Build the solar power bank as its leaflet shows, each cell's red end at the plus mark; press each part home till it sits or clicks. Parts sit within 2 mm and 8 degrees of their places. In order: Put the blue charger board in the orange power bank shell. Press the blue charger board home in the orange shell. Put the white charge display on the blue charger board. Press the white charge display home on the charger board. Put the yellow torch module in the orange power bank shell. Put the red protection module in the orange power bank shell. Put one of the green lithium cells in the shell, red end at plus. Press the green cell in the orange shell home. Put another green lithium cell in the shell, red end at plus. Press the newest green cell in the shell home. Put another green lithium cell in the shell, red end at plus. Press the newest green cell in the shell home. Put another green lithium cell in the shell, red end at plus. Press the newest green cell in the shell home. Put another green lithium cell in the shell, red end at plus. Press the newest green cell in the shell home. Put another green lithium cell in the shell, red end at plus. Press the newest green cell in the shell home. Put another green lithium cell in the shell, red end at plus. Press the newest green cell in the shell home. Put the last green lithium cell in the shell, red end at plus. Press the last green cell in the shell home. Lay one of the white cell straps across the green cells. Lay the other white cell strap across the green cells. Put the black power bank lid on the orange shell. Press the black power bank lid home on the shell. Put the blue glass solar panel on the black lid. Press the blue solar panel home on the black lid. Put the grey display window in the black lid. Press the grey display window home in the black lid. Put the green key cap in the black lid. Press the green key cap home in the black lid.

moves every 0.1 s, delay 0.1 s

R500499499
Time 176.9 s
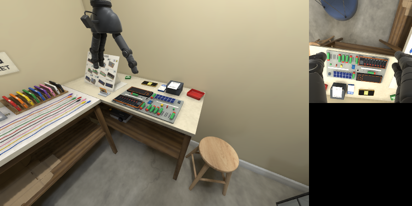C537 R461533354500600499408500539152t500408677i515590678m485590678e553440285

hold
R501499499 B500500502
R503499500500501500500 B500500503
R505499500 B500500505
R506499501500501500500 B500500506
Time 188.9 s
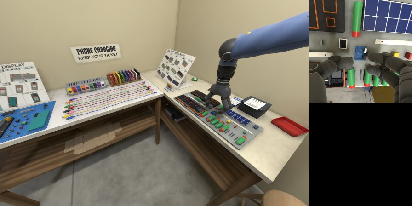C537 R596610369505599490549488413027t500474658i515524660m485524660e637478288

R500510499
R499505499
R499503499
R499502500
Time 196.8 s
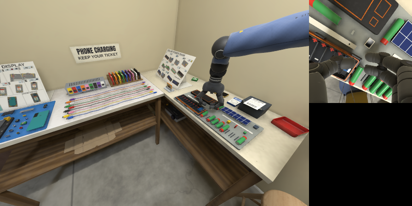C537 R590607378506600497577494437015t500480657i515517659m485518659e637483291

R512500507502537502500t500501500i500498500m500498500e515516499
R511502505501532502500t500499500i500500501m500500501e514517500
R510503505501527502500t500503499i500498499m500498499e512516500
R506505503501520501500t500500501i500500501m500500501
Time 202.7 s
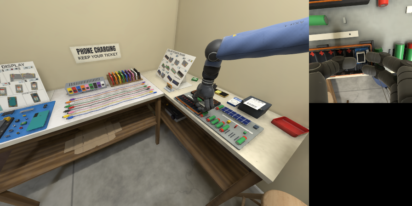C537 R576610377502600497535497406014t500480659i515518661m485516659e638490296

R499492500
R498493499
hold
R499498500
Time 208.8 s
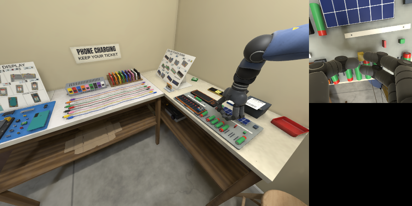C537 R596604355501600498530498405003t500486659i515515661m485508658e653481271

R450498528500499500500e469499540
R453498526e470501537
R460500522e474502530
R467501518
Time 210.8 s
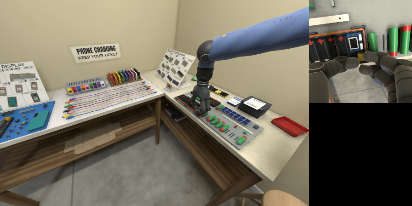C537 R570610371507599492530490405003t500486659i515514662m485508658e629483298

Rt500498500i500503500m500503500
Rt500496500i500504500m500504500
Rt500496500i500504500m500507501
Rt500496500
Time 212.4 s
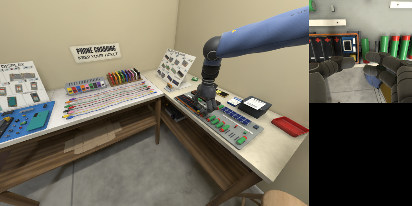C537 R578606365506600494550491414018t500478659i515519661m485518659e635478289

R534498474500464501500e524491467
R532499475500462501500e523493468
R531499476500462501500e522493467
R531499476500462500500e529505468
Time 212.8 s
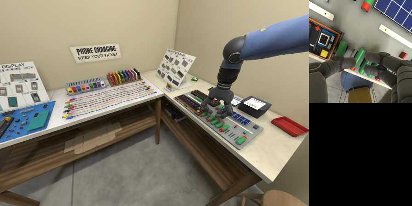C537 R592606355506600498588494452016t500480659i515519661m485518660e645474275

R531498476500462499500e534514468
R532499477500463499500e531511467
R531499477500466499500e524504466
R527500478500471499500e523508469
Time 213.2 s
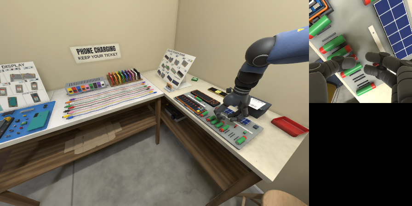C537 R605606345506600502600493504016t500480659i515519661m485518660e657477260

R524501481500476499500e527520474
R519506486499482499500e523522483
R513508491499488499500
R505505496500494499500
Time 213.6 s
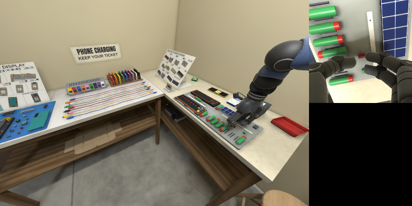C537 R614608339506600504595493531016t500480659i515519661m485518660e665483252

hold
hold
hold
R499501500
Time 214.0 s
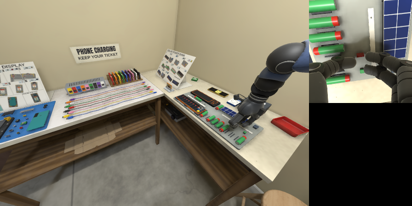C537 R614609339507600504594492532016t500480659i515519661m485518660e666484251

R499504500499500499500
R499504500
R499503500
R499502499
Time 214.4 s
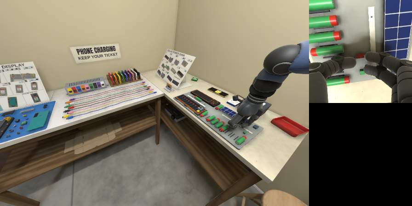C537 R614611339507600503594492533016t500480659i515519661m485518660e665484253

R499501499t500504500i500495500m500496501
Rt500505500i500494500
Rt500505500m500495501
Rt500501500i500498500m500495500
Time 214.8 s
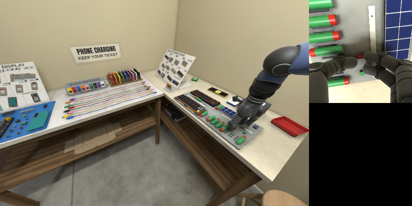C537 R614611339507600503594492533010t500483659i515516661m485514661e665485253

Rt500499500i500499499m500494500
Rt500499499m500494499
Rt500501499i500498498m500499499
Rt500503498i500496498m500500498
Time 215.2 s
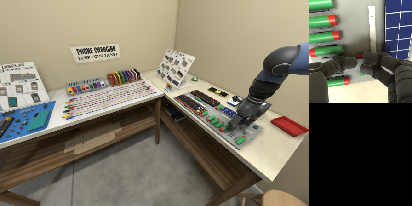C537 R614611339507600503594492533007t500482659i515515661m485509660e665485253

Rt500506498i500495498m500499499
Rm500498499
R498497500
R496488502i500493497
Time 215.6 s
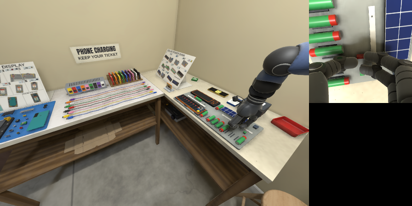C537 R614611339507600503594492533006t500484659i515516662m485508659e665484253

R490479506
R475478517500499500500i500493496
R460484529e474488535
R450492538500499500500e466489547
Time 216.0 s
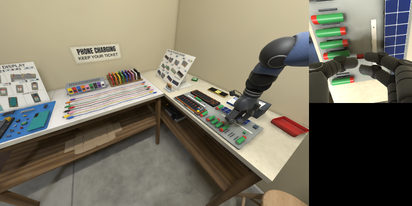C537 R605604346507600503594492533006t500484659i515516662m485508659e658480261

R445497541500499500500e462494552
R445499540501498500500e462498550
R447499539
R454499534501499500500
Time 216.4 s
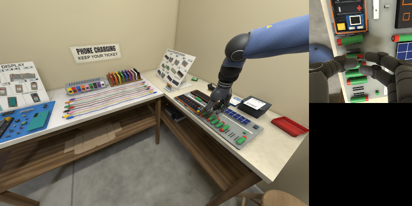C537 R583604363508600503593492535006t500484659i515516662m485508659e642477282

R462500528
R472503520
R481504513
R490503506
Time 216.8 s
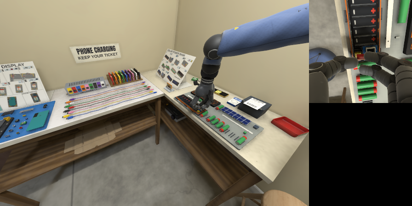C537 R571605373508600503593491536006t500484659i515516662m485508659e632479293

hold
hold
hold
R499503500500498500500
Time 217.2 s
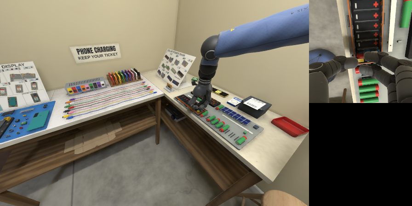C537 R570605373508600504593492536006t500484659i515516662m485508659e632479293

R499507500500497500500
R500509499500497500500
R500508499500497499500e499503503
R499506499
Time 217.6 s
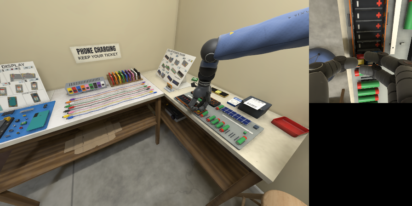C537 R571609373508600504591492540006t500484659i515516662m485508659e632480294

R498503500
R499502500
Rt500503498i500494497
R499500499t500501499i500498499
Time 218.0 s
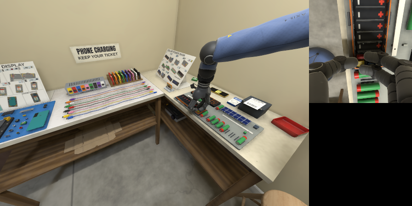C537 R571610373508600504591491540006t500483659i515516661m485508659e631481295

Rt500499500i500501500m500501500
Rt500498500i500503500m500503500
Rt500496500i500504500m500504500
Rt500497500i500505501m500504500
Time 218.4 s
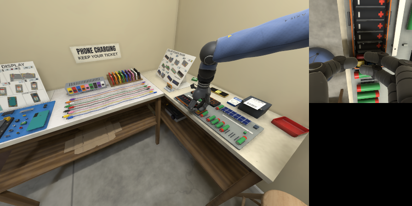C537 R571611373508600504591491540009t500482659i515517660m485510659e631481295

Ri500505501
Ri500505502
Ri500505502
Ri500505502
Ri500505502
Ri500506502
hold
R500498500i500506503
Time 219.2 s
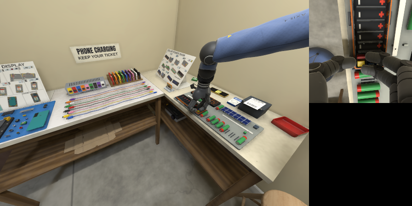C537 R570611373508600504591491540014t500480659i515519660m485512659e631481295

R500490500i500507503
R500481499
R503475494499500503500
R506475490497500506500t500501500i500497499m500504501
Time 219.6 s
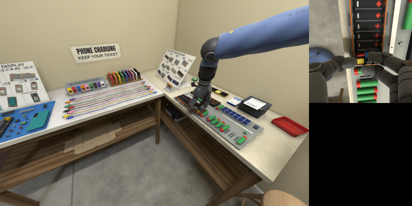C537 R571606373508600504591491540016t500480659i515525663m485512659e631479293

R509485488496500506500i500494498m500505501
R507495489497500504500i500493497
R503500493
R500500497
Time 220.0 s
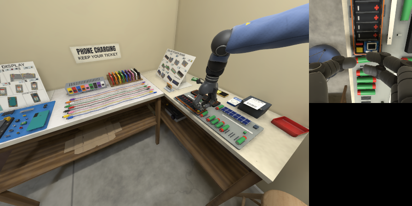C537 R574601368500600500591500540015t500480659i515519660m485517660e638479286

Rt500500499
R499499499i500499500
Rt500500499m500501501
Rt500492508i500508508m500509508
Rt500472519i500530519m500531519
Rt500444520i500550519m500550519
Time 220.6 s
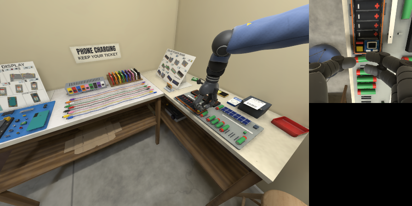C537 R574601368500600500592500540032t500472667i515527669m485527669e639479286

Rt500442511i500558511m500558511
Rt500454500
Ri500522498m500522498
Rt500490497i500512497m500512497
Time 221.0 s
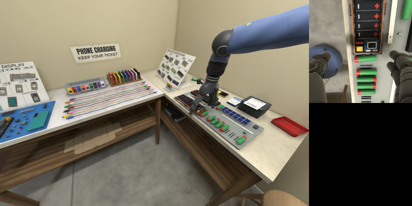C537 R574601368500600500592500540150t500411678i515583680m485583680e639479286

Rt500497499
R499499499t500504500i500499499m500499499
R501499496t500512500i500489499m500489499
R504499492t500512500m500489500
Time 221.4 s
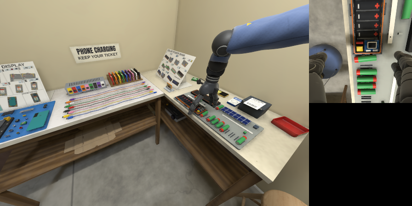C537 R574601367500600500591500540148t500414677i515584679m485584679e639479286

R505498490500501500500t500511499i500490499m500490499
R505498489t500507500i500489500m500489500
R506499488t500506500i500488500m500489500e507499491
R508500486t500506500i500488500m500488500
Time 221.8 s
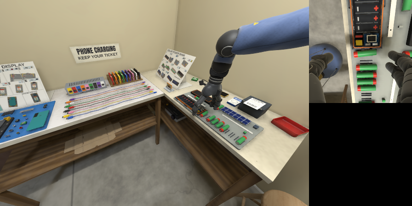C537 R577601363500600500592500540122t500426677i515570678m485570678e642478282

R510499483t500506500i500488500m500488500
R511499481500501500500t500507500i500488500m500488500
R513499479t500507500i500488500m500488500
R513499478500501500500t500509500i500488500m500488500
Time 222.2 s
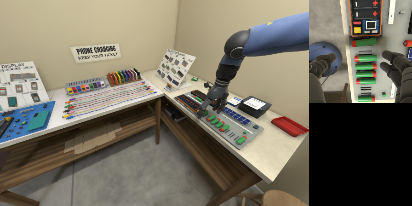C537 R582602355500600500592500539100t500434677i515556678m485556678e648478275

R514499477t500509500i500489500m500489500
R514499477499502499500t500509500i500495500m500495500
R514499477t500509500i500496500m500496500e514501481
R513500477t500509500e514501480
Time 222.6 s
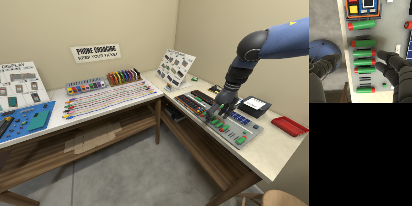C537 R588602346500600500593500537080t500444677i515547678m485547678e654479267

R514500477500501500500t500509500e516503477
R514500477t500501500i500497500m500497500e516504477
R514499477500501500500t500502500i500499500m500499500
R514499477500502500500t500502500i500498500m500498500
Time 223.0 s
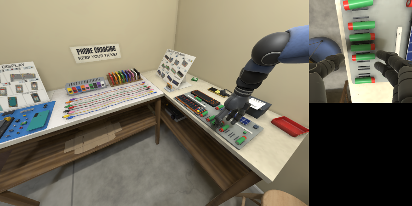C537 R594602336500600500593500536072t500450677i515544678m485544678e661480257

R513500477t500506499i500497499m500497499
R512500479499501499500t500501500i500501500m500500499
R511500481t500501500m500502500
R510500483
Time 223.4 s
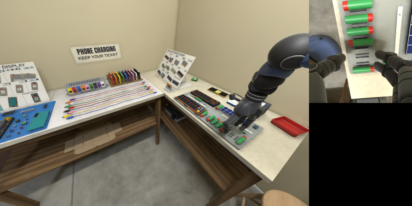C537 R600603328501600500594499534068t500453677i515544678m485544677e666482248

R510500483500501500500e510504481
R509499485
R507499487
R506501488
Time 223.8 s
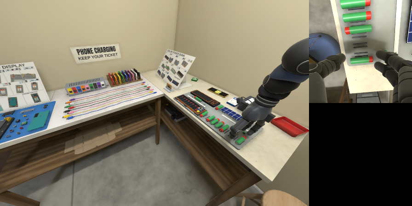C537 R604603321500600500594500533069t500453677i515545678m485545678e669483241

R505501490
R504500492
R503500493
R502500495
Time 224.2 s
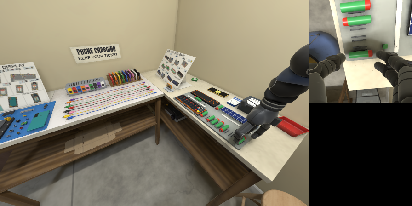C537 R606604318500600500594500533069t500453677i515545678m485545678e671485237

R500500497500501500500
R499499499
hold
hold
R499502500
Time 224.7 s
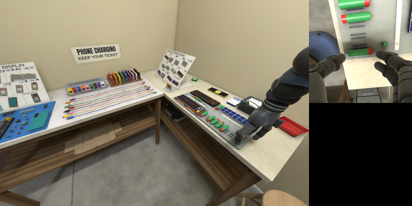C537 R607604317500600500595500532069t500453677i515545678m485545678e672485236

R499505500
R499508500500500499500
R498508499
R498506499
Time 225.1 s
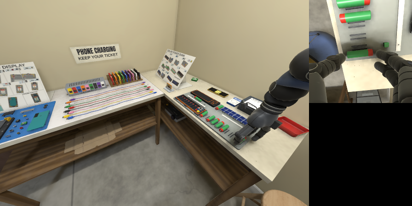C537 R607608317501600500595499532069t500453677i515545678m485545678e672487238

R499503500
R499501500
R499501500t500504500i500496500m500496500
Rt500505500i500495500m500495500
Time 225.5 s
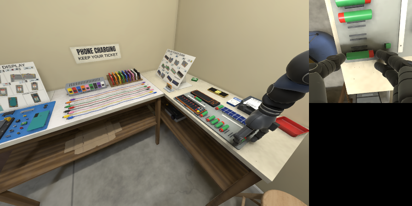C537 R607609317501600500595499532068t500454677i515545678m485545678e672488239

R499499499t500505500i500495500m500495500
Rt500505500i500495500m500495500
Rt500501500i500499500m500499500
Rt500505499i500496500m500497500
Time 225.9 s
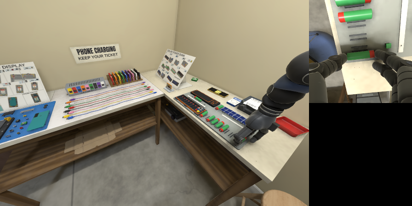C537 R607609317501600500595499532060t500458677i515541678m485539678e672488239

Rt500509498i500492499m500495499
Rt500513497i500490498m500492498
R498497500t500511498i500489498
R497488503t500512498i500486498m500494499e497494498
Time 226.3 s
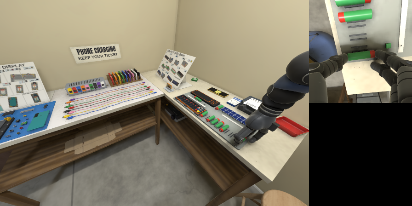C537 R607609317501600500595499532054t500461676i515542678m485533677e672488239

R493479509e492488501
R484479525i500484497m500497500e485486518
R475485540e478487538
R470492552t500509498i500486498e472490552
